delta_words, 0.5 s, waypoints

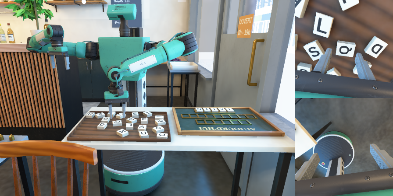R -535 175 1215, 0 100 0, -90 0 43, 110. L -150 374 911, 0 100 0, -98 0 -19, 51. Base. Camera 429, 0 30 95, 100 1 0

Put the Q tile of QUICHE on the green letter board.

R right 0 L left 5 down 4 near 3 ccw 1 B500500500
